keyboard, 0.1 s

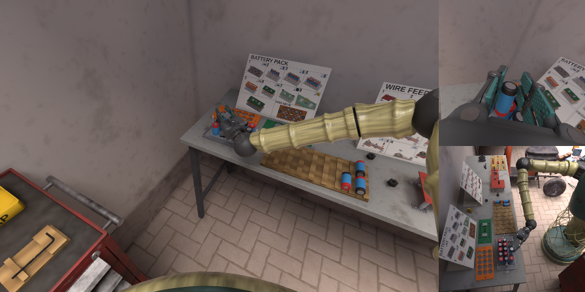R 17 504 739, -32 8 94, 94 -13 33, 31. Base. Camera 666, 0 69 73, 100 0 0

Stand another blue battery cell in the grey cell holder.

> f13 x11
